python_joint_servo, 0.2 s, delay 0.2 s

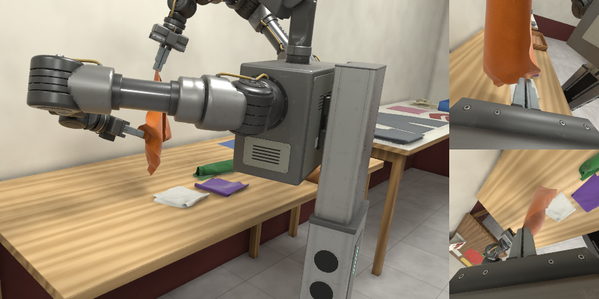R joints 134 14 -98 96 -68 31 44, 508 -19 1215, 21 28 -93, -62 -70 -35, 2. L joints 99 44 -114 102 -14 50 66, 480 108 1029, -33 -86 -38, -94 35 1, 2. Torso joints 702. Base. Camera -280 1061 1346, 42 -86 -28, -89 -46 7
right.servo_j([2.335, 0.242, -1.707, 1.675, -1.183, 0.543, 0.768])
right.gripper.move(0.002)
left.servo_j([1.733, 0.776, -1.989, 1.774, -0.245, 0.881, 1.160])
left.gripper.move(0.002)
torso.move(0.702)
base.move(0.000, 0.000, 0.000)

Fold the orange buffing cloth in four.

right.servo_j([2.283, 0.297, -1.668, 1.718, -1.195, 0.538, 0.953])
right.gripper.move(0.000)
left.servo_j([1.934, 0.810, -2.041, 1.869, -0.421, 0.775, 1.193])
left.gripper.move(0.000)
